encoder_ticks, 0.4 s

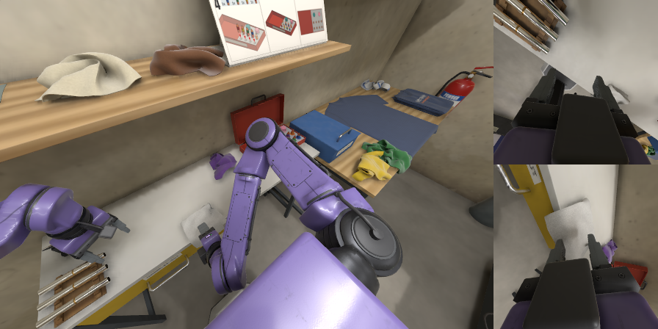R joints 97 16 51 141 -112 -124 89, 358 -63 38, 79 -1 -61, 61 -1 79, 46. L joints 108 48 73 112 70 99 -118, 458 159 131, 0 -1 -100, 50 -87 0, 74. Torso joints 732. Base. Head -38 48. Camera 112 -49 616, 53 -41 -74, -62 -79 0
3147,2233,2633,3650,779,643,3062,46,3279,2589,2882,3326,2845,3177,701,74,732,0,0,2048,1615,2594

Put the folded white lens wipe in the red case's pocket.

3132,2215,2618,3649,775,603,3099,46,3279,2593,2882,3329,2844,3177,707,74,732,0,0,2048,1615,2594
